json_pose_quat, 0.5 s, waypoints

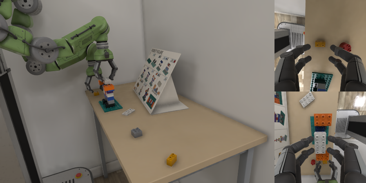R 381 -33 154, -1 -1 -100, -100 -2 1, 35, tips 19 -24 146, 18 27 146, -18 26 146, -18 -25 146. L 351 171 46, 0 0 -100, 99 13 0, 51, tips 18 33 147, 18 -33 147, -18 -33 147, -18 33 146. Base. Camera 199 -948 363, 34 89 -31, 92 -38 -8
{"right": {"position": [0.381, -0.033, 0.154], "rotation": [0.009, 0.714, -0.700, 0.001], "gripper": 0.035, "thumb": [0.019, -0.024, 0.146], "index": [0.018, 0.027, 0.146], "middle": [-0.018, 0.026, 0.146], "ring": [-0.018, -0.025, 0.146]}, "left": {"position": [0.351, 0.171, 0.046], "rotation": [0.001, -0.660, -0.751, 0.001], "gripper": 0.051, "thumb": [0.018, 0.033, 0.147], "index": [0.018, -0.033, 0.147], "middle": [-0.018, -0.033, 0.147], "ring": [-0.018, 0.033, 0.146]}, "base": [0.000, 0.000, 0.000]}

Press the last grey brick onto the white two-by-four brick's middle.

{"right": {"position": [0.398, -0.069, 0.180], "rotation": [0.009, 0.747, -0.664, 0.001], "gripper": 0.040, "thumb": [0.019, -0.027, 0.147], "index": [0.018, 0.028, 0.146], "middle": [-0.018, 0.027, 0.146], "ring": [-0.018, -0.027, 0.147]}, "left": {"thumb": [0.018, 0.034, 0.147]}}
